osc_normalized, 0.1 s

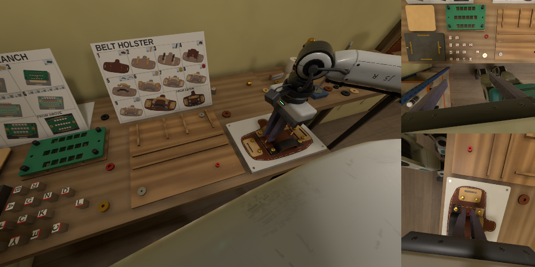R 319 -381 63, 0 0 -100, 99 -13 0, 14. L 300 309 314, 0 0 -100, 0 -100 0, 128. Base. Head -25 52. Camera 138 -32 474, 56 -26 -79, -43 -90 0

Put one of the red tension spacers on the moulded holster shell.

[0.000, 0.000, -0.013, 0.000, 0.000, 0.000, 1.00, 0.000, 0.000, 0.000, 0.000, 0.000, 0.000, -1.00, 0.000, 0.000, 0.000, 0.000, 0.000]
